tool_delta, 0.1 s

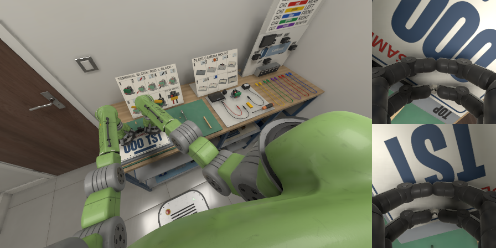R -205 707 422, 1 100 -8, -99 0 -10, 0, tips 18 -7 130, 18 5 130, -18 12 129, -18 -10 129. L -355 707 361, 7 100 -3, -49 1 -87, 0, tips 18 8 130, 18 -5 130, -18 -11 130, -18 12 129. Base. Camera 760, 0 82 57, 100 0 0

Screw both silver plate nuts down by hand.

R498509503495501561500t500502499i500497499m500498500r500502500 L497510502494501561500t500499500i500503499m500502500r500498500 B500500500
